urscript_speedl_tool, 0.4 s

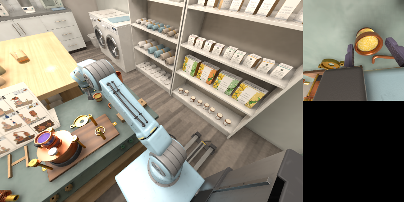R -420 598 561, 0 100 1, 76 0 64, 69. Base. Camera 643, 0 75 66, 100 0 0

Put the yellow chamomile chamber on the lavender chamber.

speedl(in_tool([0.001, 0.003, 0.017, 0.01, -0.02, -0.02]), a=5)
rq_move(12)
set_base([0.000, 0.000, 0.000])
